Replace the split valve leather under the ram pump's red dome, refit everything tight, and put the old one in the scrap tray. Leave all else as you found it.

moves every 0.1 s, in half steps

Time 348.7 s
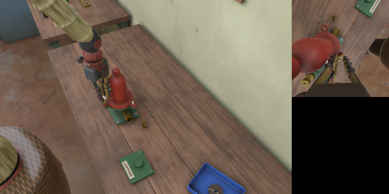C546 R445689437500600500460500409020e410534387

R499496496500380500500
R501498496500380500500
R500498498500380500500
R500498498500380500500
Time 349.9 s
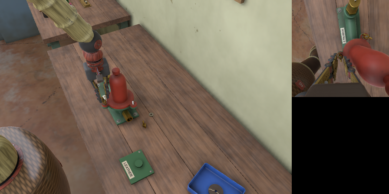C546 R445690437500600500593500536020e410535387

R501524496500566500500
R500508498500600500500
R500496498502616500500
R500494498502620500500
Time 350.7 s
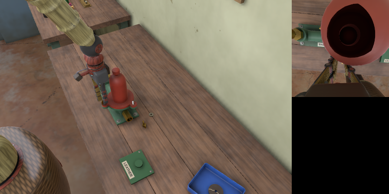C546 R445694437500600500548500413020e411537389

R501496496500620500500
R501496496500620500500
R501496496500620500500
R499498496500620500500
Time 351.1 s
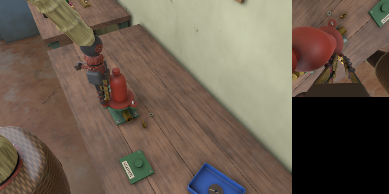C546 R446693437500600500467500405020e411537389

R498498498502620500500
R498498498502618500500
R499498496500620500500
R499494496500610500500
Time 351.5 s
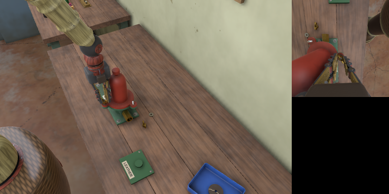C546 R446694437500600500408500461020e411537389

R498480498500556500500
R498468498500494500500
R500470498500434500500
R499488496500400500500
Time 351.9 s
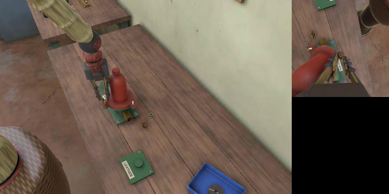C546 R445689437501600500405501468020e409534387

R501498496500384500500
R502498498500382500500
R501496496500380500500
R501496496500380500500
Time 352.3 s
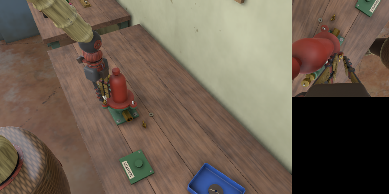C546 R446689437500600501459501409020e410534387

R499498496500380500500
R500496498500380500500
R500496498498380500500
R500496498500380500500
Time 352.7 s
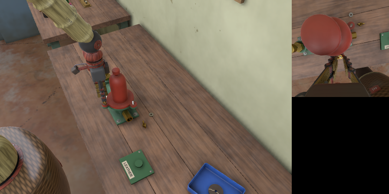C546 R445689437500600500541500409020e410534387

R501498496500380500500
R501498496500380500500
R501498496500380500500
R500496498500380500500
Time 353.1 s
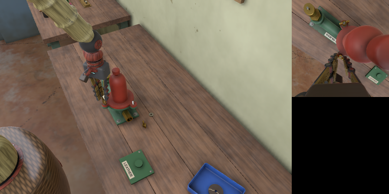C546 R445689437499600500595501469020e410534387

R500496498500382500500
R500496498500388498500
R499498496500426500500
hold
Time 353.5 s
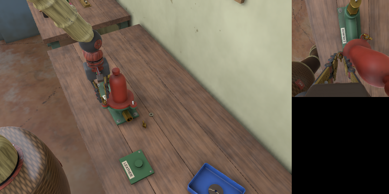C546 R445689437500600499592500540020e410534387

hold
hold
R500514498502516500500
R500528498502538500500
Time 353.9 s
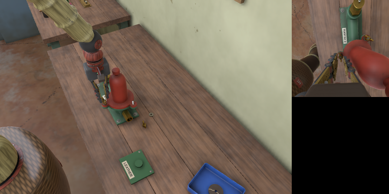C546 R445690437500600500592501539020e410535387

R501524496500572500500
R502506498500600500500
R500496498500616498500
R501496496500620498500
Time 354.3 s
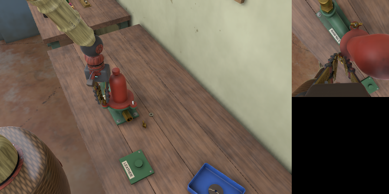C546 R445694437500600500597500477020e411537389

R501496496500620500500
R502496498502620500500
R503496496502620500500
R501496496500620500500
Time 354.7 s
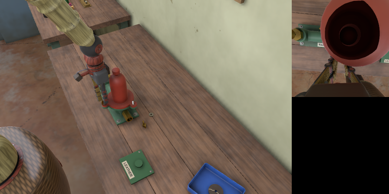C546 R446694437500600500548500413020e411537389

R499496496500620500500
R498496498500620500500
R499496496502620500500
R501496496502620500500
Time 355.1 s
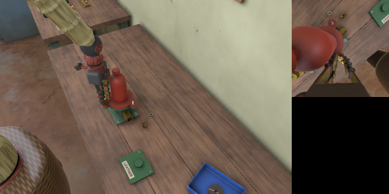C546 R445694437500600500467500405020e411537389

R501496496500620500500
R499496496500620502500
R499498496500618500500
R499496496500608500500
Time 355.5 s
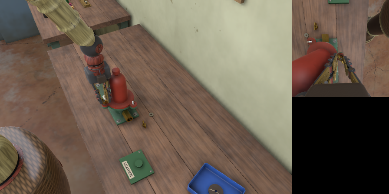C546 R446694437500600500408500461020e411537389

R498482498500556500500
R498466498502494500500
R500470498502436500500
R499486496500400500500
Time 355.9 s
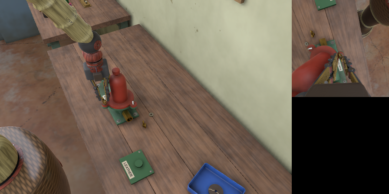C546 R445689437501600501405501467020e410534387

R500498498498384500500
R502498500500380500500
R501498496500380500500
R501496496500380500500
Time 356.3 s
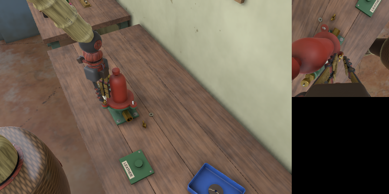C546 R445690437500600500460500409020e410534387

R499496496500380500500
R501496496500380500500
R501498496500382500500
R500498498500382500500
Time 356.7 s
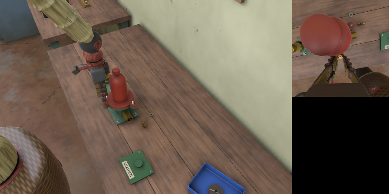C546 R445689437500600500541500409020e410534387

R500498498500380500500
R501496496500380500500
R501496496500380500500
R500496498500380500500
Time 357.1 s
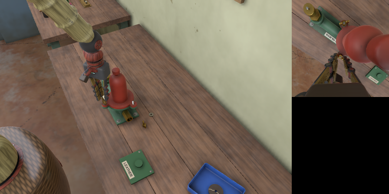C546 R445689437499600500595501469020e410534387

R500498498500380498500
R500498498500388498500
R499498496500428500500
R499496496500470500500
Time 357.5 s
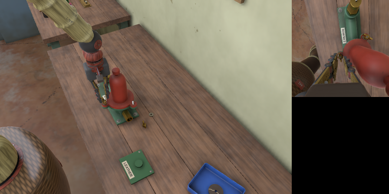C546 R445690437500600500592500540020e410535387

hold
R500496498
hold
R500506498500510500500
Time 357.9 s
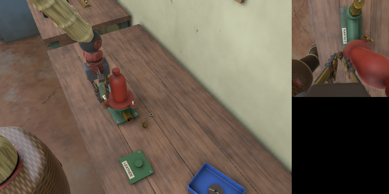C546 R445689437500600500591500542020e410534387

R501522496500524500500
R501526496500552500500
R500514498502586500500
R500500500502610500500
